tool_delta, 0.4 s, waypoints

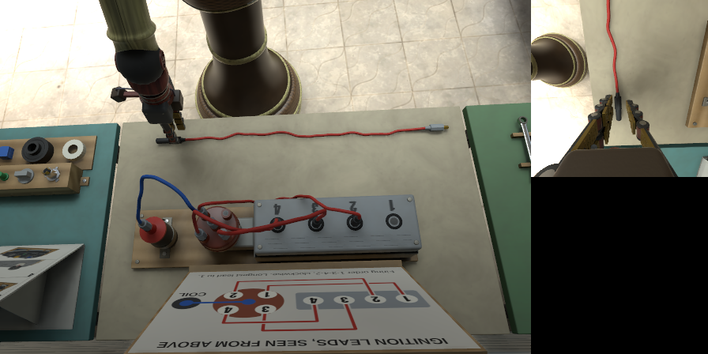R -282 816 420, -8 100 0, 2 0 -100, 27. Camera 882, -6 94 34, 100 7 0

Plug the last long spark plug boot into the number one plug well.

R500496542501499500500
